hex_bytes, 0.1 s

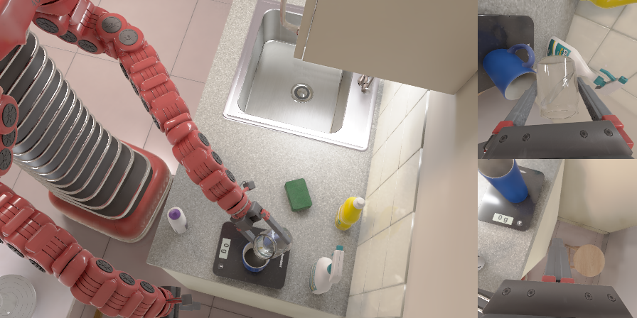R -103 1245 45, 50 87 -2, -4 0 -100, 0. L 109 1187 203, 64 53 -56, 71 -68 16, 75. Camera 1355, 1 94 35, 100 -1 0

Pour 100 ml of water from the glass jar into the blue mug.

800800800800800800FFB80C8038027A880E86A2F5
